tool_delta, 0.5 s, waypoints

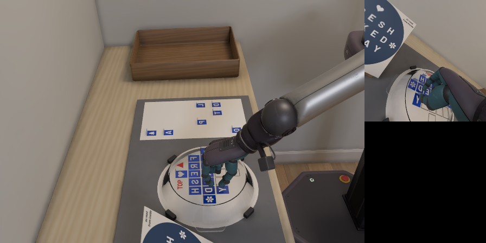R 54 665 573, -7 100 1, -99 -7 11, 3, tips 15 35 124, 16 59 125, 7 45 66, -10 42 59, -22 41 54. Base. Camera 750, -3 63 77, 100 4 0

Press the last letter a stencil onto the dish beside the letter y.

R359596490500500500501t500498501i500502500m499498507r500499507l500500505 B500500500
